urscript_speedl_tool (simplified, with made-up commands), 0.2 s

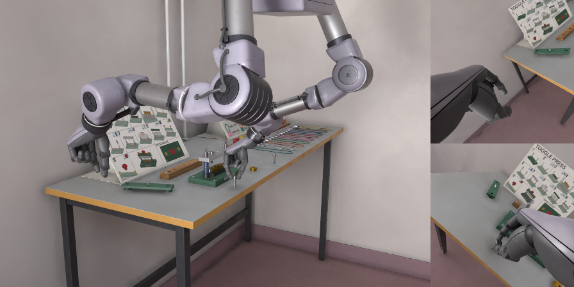R 65 451 1460, -3 100 -8, -94 0 34, 1, tips 14 36 124, 21 59 125, 5 43 71, -11 40 63, -27 37 57. L -284 315 1067, 10 99 10, 71 0 -70, 15, tips 15 -25 124, 22 -67 126, 5 -44 74, -11 -40 66, -27 -38 59. Base. Camera 496, 0 23 97, 100 0 0

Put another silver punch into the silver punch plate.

right: speedl(in_tool([0.000, 0.000, 0.000, 0.00, 0.00, 0.00]), a=5)
right: rq_move(254)
right: set_thumb([0.000, 0.000, 0.000])
right: set_index([0.000, 0.000, 0.000])
right: set_middle([0.000, 0.000, -0.011])
right: set_ring([0.000, 0.000, -0.011])
right: set_little([0.000, 0.000, 0.000])
left: speedl(in_tool([0.000, 0.000, 0.000, 0.00, 0.00, 0.00]), a=5)
left: rq_move(215)
left: set_thumb([0.000, 0.000, 0.000])
left: set_index([0.000, 0.000, 0.000])
left: set_middle([0.000, 0.000, 0.000])
left: set_ring([0.000, 0.000, 0.000])
left: set_little([0.000, 0.000, 0.000])
set_base([0.000, 0.000, 0.00])
